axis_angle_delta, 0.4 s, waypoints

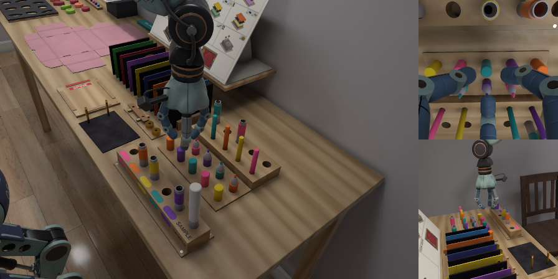R 416 -196 119, -3 1 -100, 45 89 0, 32, tips 0 -24 146, 21 12 146, -21 12 146. Base. Camera 149 -650 559, 45 62 -64, 83 -55 6

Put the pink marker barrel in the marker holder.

position: 15.4 0.8 -0.1; rotation: -0.68 -0.73 -0.04 1.2; gripper: 3.2; thumb: 0.0 0.0 0.0; index: 0.1 0.1 0.0; middle: 0.0 0.0 0.0
